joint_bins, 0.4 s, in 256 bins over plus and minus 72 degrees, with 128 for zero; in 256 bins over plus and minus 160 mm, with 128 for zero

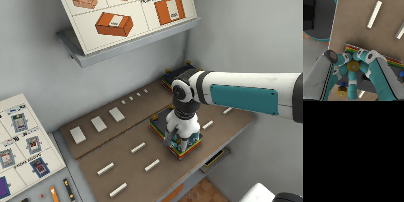R joints -4 -11 128 0 63 39, 408 25 104, 0 0 -100, 82 -58 0, 22, tips 0 -20 147, 17 -12 148, 14 13 147, -12 13 146, -19 -4 146. Torso joints 535. Base. Camera 186 309 648, 57 -42 -70, -60 -80 -1

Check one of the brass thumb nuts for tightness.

128 127 122 128 135 128 49 128 123 128 134 128 127 131 132 128 125 133 128 123 126 128 128 128 128 128
